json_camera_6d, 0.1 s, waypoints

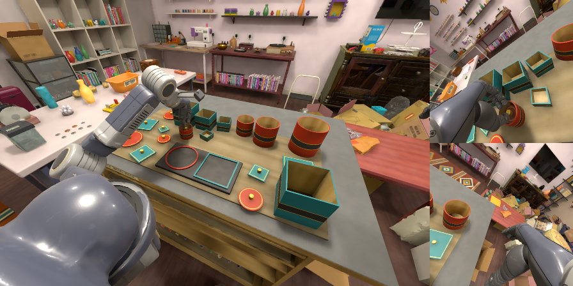R 427 -30 302, 0 77 64, 58 -52 62, 96, tips 15 -12 123, 21 106 124, 4 106 125, -13 107 122, -28 104 102. L -120 -84 641, -3 72 69, -16 68 -72, 14, tips 15 -32 125, 24 -60 125, 6 -61 126, -10 -41 60, -22 -39 55. Base. Head 36 40. Camera 426, 0 -76 -64
{"right": {"position": [0.427, -0.030, 0.302], "rotation": [-0.813, -0.374, 0.446, 0.582, -0.523, 0.623], "gripper": 0.096, "thumb": [0.015, -0.012, 0.123], "index": [0.021, 0.106, 0.124], "middle": [0.004, 0.106, 0.125], "ring": [-0.013, 0.107, 0.122], "little": [-0.028, 0.104, 0.102]}, "left": {"position": [-0.120, -0.084, 0.641], "rotation": [0.987, 0.133, -0.096, -0.161, 0.677, -0.718], "gripper": 0.014, "thumb": [0.015, -0.032, 0.125], "index": [0.024, -0.060, 0.125], "middle": [0.006, -0.061, 0.126], "ring": [-0.010, -0.041, 0.060], "little": [-0.022, -0.039, 0.055]}, "base": [0.000, 0.000, 0.000], "head": [0.621, 0.697]}

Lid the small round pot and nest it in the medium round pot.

{"right": {"position": [0.428, -0.030, 0.303], "rotation": [-0.813, -0.375, 0.445, 0.582, -0.524, 0.622], "gripper": 0.096, "thumb": [0.015, -0.012, 0.123], "index": [0.021, 0.106, 0.124], "middle": [0.004, 0.106, 0.125], "ring": [-0.013, 0.107, 0.122], "little": [-0.028, 0.104, 0.102]}, "left": {"position": [-0.120, -0.091, 0.636], "rotation": [0.987, 0.133, -0.095, -0.160, 0.677, -0.718], "gripper": 0.014, "thumb": [0.015, -0.032, 0.125], "index": [0.024, -0.060, 0.125], "middle": [0.006, -0.061, 0.125], "ring": [-0.010, -0.039, 0.064], "little": [-0.022, -0.040, 0.057]}, "base": [0.000, -0.001, 0.000], "head": [0.618, 0.697]}
